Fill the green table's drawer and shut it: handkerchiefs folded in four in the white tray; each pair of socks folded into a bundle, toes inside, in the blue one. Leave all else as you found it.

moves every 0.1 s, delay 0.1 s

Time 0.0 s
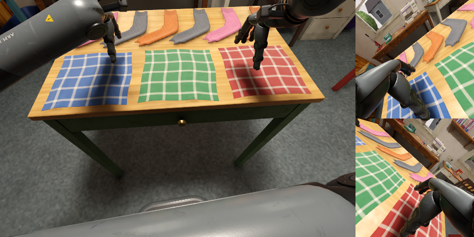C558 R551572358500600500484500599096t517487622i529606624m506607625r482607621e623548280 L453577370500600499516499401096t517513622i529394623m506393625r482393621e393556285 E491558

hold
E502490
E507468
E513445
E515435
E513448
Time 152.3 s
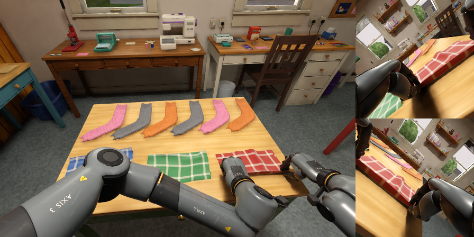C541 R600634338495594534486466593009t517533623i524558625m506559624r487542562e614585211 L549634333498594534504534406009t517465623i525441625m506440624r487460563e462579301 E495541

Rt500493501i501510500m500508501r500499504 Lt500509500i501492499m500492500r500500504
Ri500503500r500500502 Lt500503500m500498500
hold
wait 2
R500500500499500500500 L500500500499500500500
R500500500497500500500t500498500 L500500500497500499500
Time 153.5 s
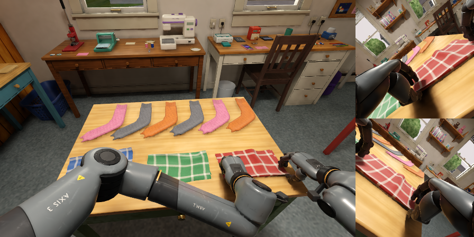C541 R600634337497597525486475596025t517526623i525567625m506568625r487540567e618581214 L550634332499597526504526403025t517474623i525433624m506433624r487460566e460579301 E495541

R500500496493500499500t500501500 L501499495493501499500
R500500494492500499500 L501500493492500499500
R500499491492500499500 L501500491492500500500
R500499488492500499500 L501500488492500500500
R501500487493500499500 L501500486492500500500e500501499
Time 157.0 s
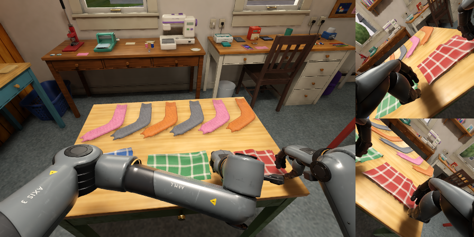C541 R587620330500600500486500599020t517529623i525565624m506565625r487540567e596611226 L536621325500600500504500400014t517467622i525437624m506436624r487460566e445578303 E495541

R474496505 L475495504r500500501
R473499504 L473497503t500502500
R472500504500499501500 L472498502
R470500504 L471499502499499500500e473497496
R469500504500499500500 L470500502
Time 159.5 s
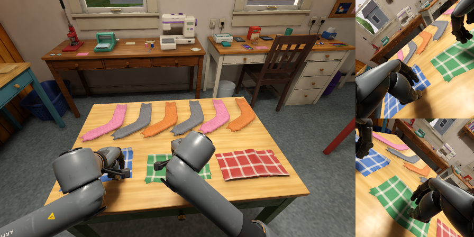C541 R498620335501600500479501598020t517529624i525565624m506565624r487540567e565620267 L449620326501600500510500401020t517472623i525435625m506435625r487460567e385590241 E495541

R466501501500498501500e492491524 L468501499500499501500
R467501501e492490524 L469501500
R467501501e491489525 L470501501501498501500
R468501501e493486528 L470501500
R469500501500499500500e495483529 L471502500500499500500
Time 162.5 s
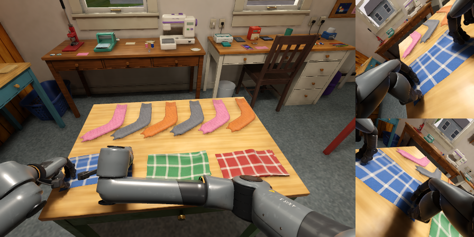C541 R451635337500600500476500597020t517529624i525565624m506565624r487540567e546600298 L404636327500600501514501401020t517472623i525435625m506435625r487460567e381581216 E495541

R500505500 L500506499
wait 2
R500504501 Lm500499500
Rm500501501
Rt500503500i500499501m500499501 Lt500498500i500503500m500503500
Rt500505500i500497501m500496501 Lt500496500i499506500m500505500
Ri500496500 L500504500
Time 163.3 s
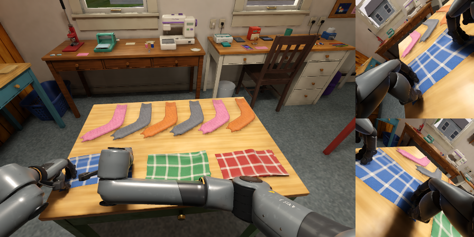C541 R451635337500600500476500597018t517530624i525564625m506564624r487540567e546601298 L404637327500600501514501401018t517471623i525436625m506436625r487460567e382582216 E495541

Rt500505500i499494500m500495500 Lt500496500i499506500m500505500
Rt500504500i499494500m500495500 Lt500497500i499506500m500505500
Rt500504500i500495500m500495500 Lt500497500i499506499m500505500
Rt500504500i499494500m500495500 Lt500496500i499507499m500505500
Rt500504500i499494500m500495500 Lt500496500i499506500m500505500
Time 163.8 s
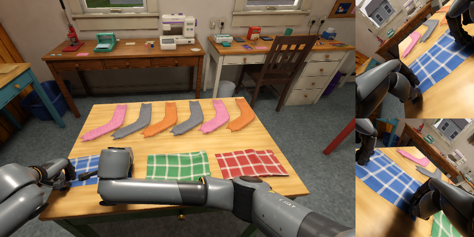C541 R450635337500600500476499597004t517536624i524557625m506556624r487540567e546601298 L404637327500600502514502401005t517465623i524445625m506444625r487460567e382582216 E495541

Rt500505500i499494500m500495500 Lt500496500m500505500
Rt500505500i499492499m500495500 L499504499t500496500i499506499m500505500
Rt500506500i500496499m500495500 Lt500495500m500505500
Rt500505499i500496499m500499500 Lt500494500
Rt501511497i499493498m500496498r500500498 Lt500495499m500502499
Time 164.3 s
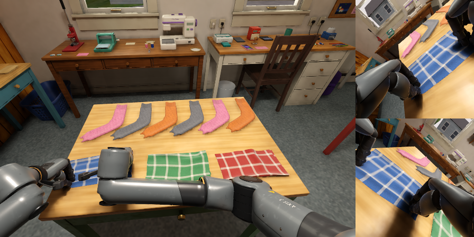C541 R450635337500600500476500597000t517539625i524551625m506550625r487540567e546601298 L404637327500600501514501401000t517463624i524449625m506450625r487460567e382582216 E495541

Rt502519493i499489496m500492496r500500497 Lt501487495i499508497m500507496r500500498
Rt503523490i499487495m500489494 Lt502480492i499512495m500511494r500500497
Rr500500497 Lt502477491i499513495
Rr500500497 Lr500500497
Rr500500497 Lm500510495r500500497
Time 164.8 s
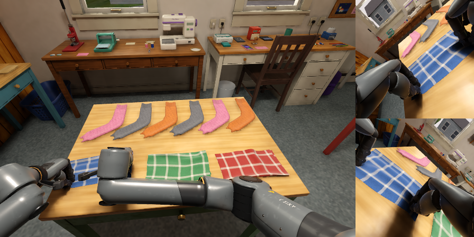C541 R450635337500600500476500597000t516541624i524549624m506550625r487540564e546601298 L404637327500600501514501401000t517462624i524451624m506452624r487460564e382582216 E495541

Rr500500497
Rr500500497 Lr500500497
hold
Rr500501497 Lr500499497
hold
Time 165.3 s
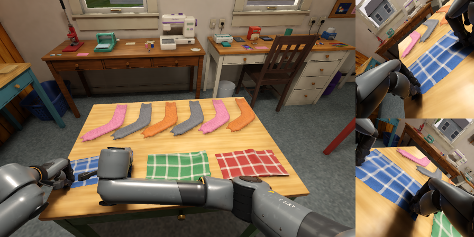C541 R450635337500600500476500597000t516541624i524549624m506550625r487540559e546601298 L404637327500600501514501401000t517462624i524451624m506453625r487459560e382582216 E495541

Lr500499498
Rr500501499 Lr500499498
hold
Rr500501499 Lr500499499
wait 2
R501501500 L499501499
R501498500 L499498499
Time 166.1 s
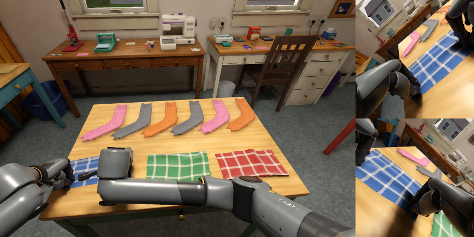C541 R450635337500600500476500597000t516541624i524549624m506550624r486543556e546601298 L404637327500600501514501401000t517462624i524452624m506453625r486457556e382582216 E495541

R501494501t504521492 L499494499
R501490501m500494497 L500491499
R500489500 L500489500
R500490499 L500490500
R500491500 L500491500
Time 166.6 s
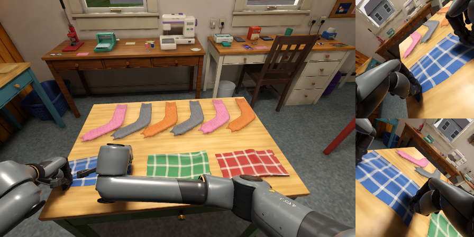C541 R451632337500600500476500597000t516542624i524549625m506546623r486543556e546600298 L404634326500600501514501401000t516461624i523454623m506453625r486457556e381580215 E495541

R500493500t501500500i500502500m500505501r500499504 L500493500
R500496500r500498506 L500495500
R500498500r500498507
Rt501505499i500497499m500501500
Rt500503499i500497499
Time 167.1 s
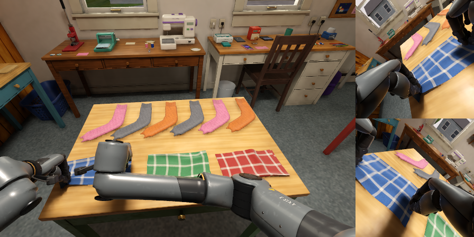C541 R451629337500600500476500597000t517541624i524553625m506550624r487541562e545599298 L404630326500600501514501401000t516461624i523454624m506453625r486457556e380579215 E495541

Rr500500501
Rt500502499i500498499r500500501
hold
hold
Rt500503499m500499500
Rr500500499
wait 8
R500501498500501500500
R499502497500503500500t500500499i500501500m500502500
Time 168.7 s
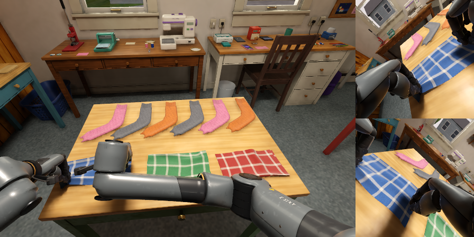C541 R451629337500600500477500597000t516542624i524553625m506550624r487540564e545599298 L404631326500600501514501401000t516461624i523454624m506453625r486457556e380579215 E495541

R498503495500504500500t500492500i501507501m500509501r500500501
R498504494501504500500t500486500i501513500m500514500r500500503
R498504494501504500500t500485500i501515500m500515500e497500499
R498503495501504500500t500490500i501509499m500509500 L501500500
R499503495500504500500t501496500
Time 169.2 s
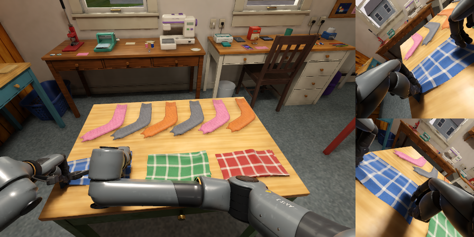C541 R450630334500600501484499599023t516527623i525567625m506566624r487540566e543600297 L404631326500600501514501401000t516461624i523454624m506453625r486457556e381579215 E495541

R499503496500504500500
R499503498
R500504499
R500506500
R500506500
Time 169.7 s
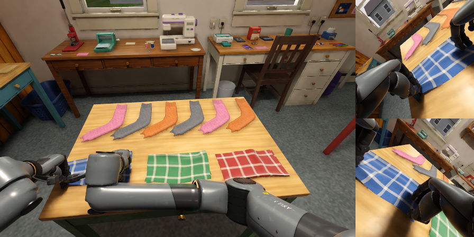C541 R450633333500600501487499599024t517526623i525568624m506567624r487540567e542601296 L404631326500600501514501401000t516461624i523454624m506453625r486457556e381579216 E495541

R500506500
R500506500
R500506500
R500505500
hold
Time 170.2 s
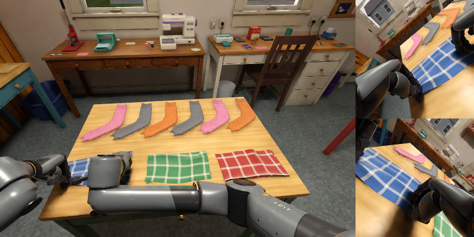C541 R449635333500600502487498599024t517526623i525567624m506566624r487540567e542602296 L404631326500600501514501401000t516461624i523454624m506453625r486457556e380579216 E495541

Ri500500501m500501501
hold
Rt499500500
Rt500503500i500497500m500498500
Rt500505500i499494500m500495500
hold
Rt500504500i499494500m500495500
Rt500504500i499494500m500495500
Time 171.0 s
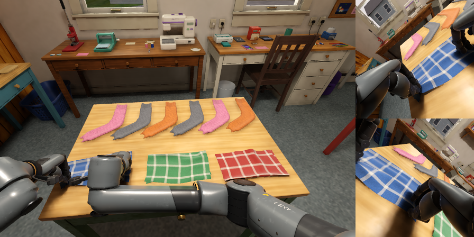C541 R449635333499600502487498599016t517530624i525563625m506562625r487540567e542602296 L404631326500600501514501401000t516461624i523454624m506453625r486457556e380579216 E495541

Rt500504500i499494500m500495500
R501505499t500504500i499493499m500495500
Rt500504500i499493499m500495500
Rt500504500i499494500m500495500
R501504499t500505500i500495500m500495500
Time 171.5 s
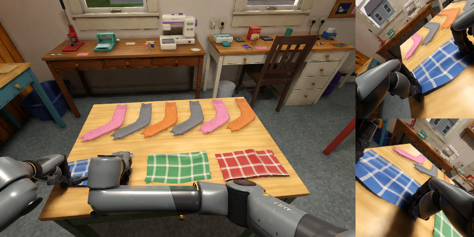C541 R449635333499600502487498599001t517536624i524553625m506554624r487540567e542602296 L404631326500600501514501401000t516461624i523454624m506453625r486457556e380579216 E495541

Rt500505500i500495499m500495500
Rt500506500m500495500
Rt500505498m500499499
Rt501513496i499491497m500495497r500500498
Rt502520492i499487495m500491495r500500497
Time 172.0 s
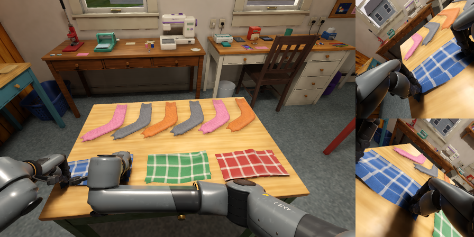C541 R449635333500600502487498599000t517538625i524552625m506550625r487540567e542602296 L404631326500600501514501401000t516461624i523454624m506453625r486457556e380579216 E495541

Rt502523491i499486494m500490495
Rr500500497
Rr500500497
hold
Rr500500497
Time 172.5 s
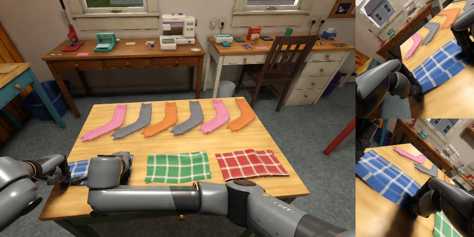C541 R449635333499600502487498599000t517539624i524551625m506549624r487540561e542602296 L404631326500600501514501401000t516461624i523454624m506453625r486457556e380579216 E495541

hold
Rr500501497
hold
Rr500501498
Rr500501498
hold
Rr500501499
hold
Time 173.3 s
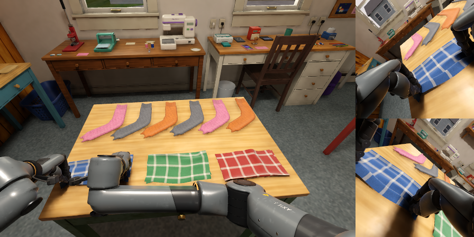C541 R449635333499600502487498599000t517539624i524551625m506549624r486543556e542602296 L404631326500600501514501401000t516461624i523454624m506453625r486457556e380579216 E495541

hold
R502500501 L500499502500502500500
R502496501 L500498504500503500500
R502492502499499500500 L500497505500504500500
R501488503 L500496505499504500500
R502486504 L500494506499504500500
R501486505500499500500 L500494507500505500500
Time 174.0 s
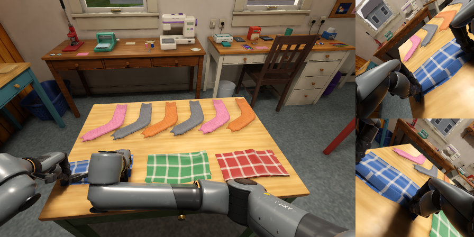C541 R450631334500600500486500599000t517539624i524551625m506549624r486543556e543601297 L404629329500600500508500400000t516461624i523454624m506453625r486457556e379576218 E495541

R502486506 L499494507
R502486506 L499493508
R502487507499500500500 L499492508
R501487508e499491508 L500491509
R501487510e501486512 L499491509
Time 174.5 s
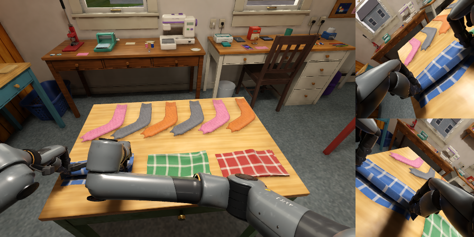C541 R451624337500600500486500599000t517539624i524551625m506549624r486543556e542598299 L404625333500600500504500400000t516461624i523454623m506453625r486457556e378575223 E495541

R501489511e503484514 L499491509
R500490510e502485513 L499491508
R500491509e501487511 L499492507
R501492509e502488509 L499492506
R500493508e502489507 L499494505
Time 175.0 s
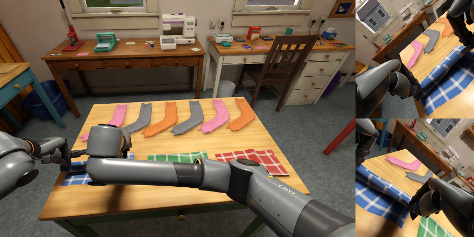C541 R451618342500600499486501599000t517539624i524551625m506549624r486543556e543590306 L403620337500600500504500400000t516461624i523454623m506453625r486457556e377574227 E495541

R500496505 L500496503
L500499501
hold
hold
hold
hold
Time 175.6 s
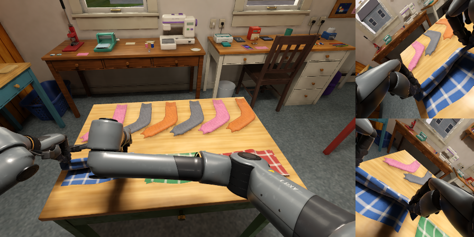C541 R451617344500600499486500599000t517539624i524551625m506549624r486543556e543589306 L403619338500600500504500400000t516461624i523454623m506453625r486457556e377574228 E495541

R500498503501499500500 L498498504
R498496508502499500500 L497496507502499501500
R498495511503499500500 L497495510503499501500
R497495512503499500500 L497495511503499500500
R497495514503499501500 L496494512503498500500
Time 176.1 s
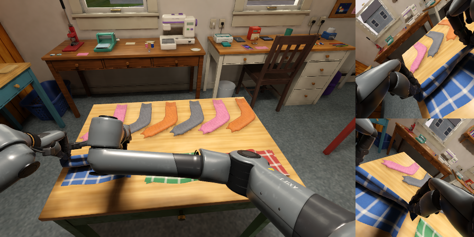C541 R450616348500600503484497599000t517539624i524551625m506549624r486543556e543587307 L402618342500600503505503400000t516461624i523454623m506453625r486457556e377574229 E495541

R497495515503498501500 L496494513504498500500
R497495516504498501500 L496495515504498501500
R497496517504498501500 L495496516504498501500
R497497518504498501500 L496497517505498500500
R497498518505498501500 L496497517505498500500
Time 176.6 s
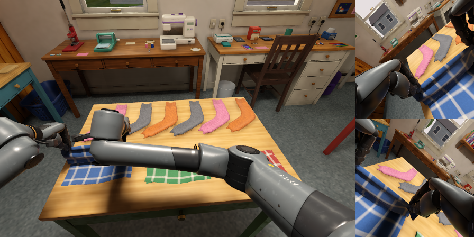C541 R448613357498600509481490598000t517539624i524550625m506549624r486543556e542584309 L400615351499599510509510401000t516461624i523454623m506453625r486457556e378577235 E495541

R497499518505499501500 L496498517505499501500
R498500518505499501500 L496500516505499501500
R498501518505500501500e498494503 L497501516505500500500
R498502518504500501500 L497501517504500500500
R498502517504500501500 L496502516504500501500
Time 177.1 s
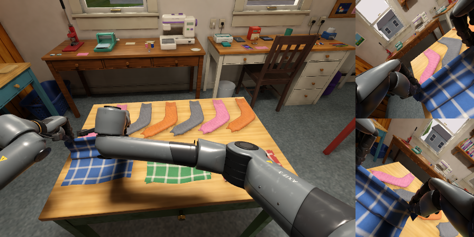C541 R446613367496598517480482596000t516539624i524550625m506549624r486543556e540582310 L398615360499598518510518402000t516461624i523454623m506453625r486457556e380582240 E495541

R498503516504500501500 L497503515504500501500
R499503515504500500500 L497503513504500501500
R499503514504500500500 L498503512504500500500
R499504512503500501500 L498503511503500500500
R500504509502500501500 L498502509502500500500
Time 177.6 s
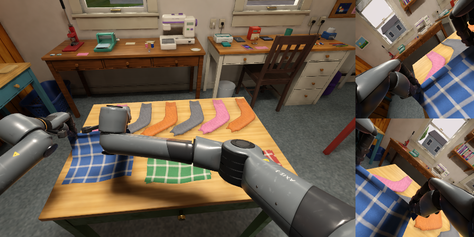C541 R444614374496597523480476595000t516539624i524550625m506549624r486543556e538581310 L397617367498597524510524403000t516461624i523454623m506453625r486457556e382585244 E495541

R501501502 L499501502
R502499495499500500500 L501499494499500501500
R502498491497500499500 L501497490497500500500
R502497489496500499500 L501497488496500500500
R502498489496500499500 L501498488495500500500
